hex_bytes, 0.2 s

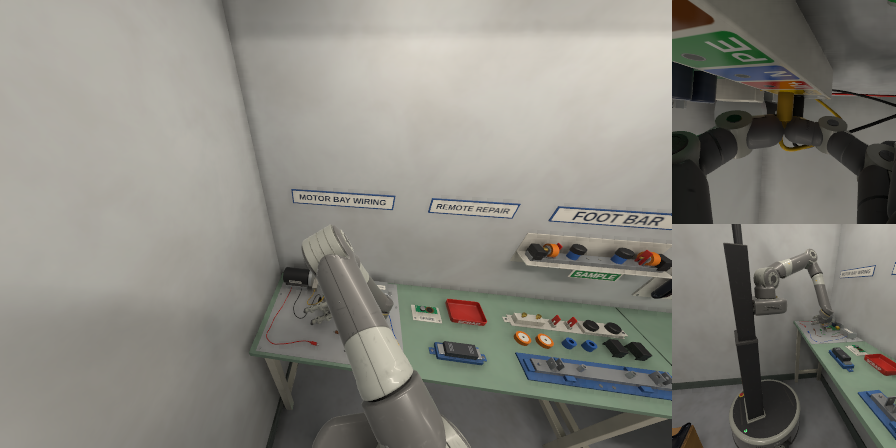R -48 846 599, -72 51 47, -54 2 -84, 0, tips 0 -12 157, 30 107 171, 0 10 160, -30 102 174. Base. Camera 1742, 0 59 80, 100 0 0

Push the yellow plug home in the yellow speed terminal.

800800800800800800FFC800800800800800800800800800800800800800800800
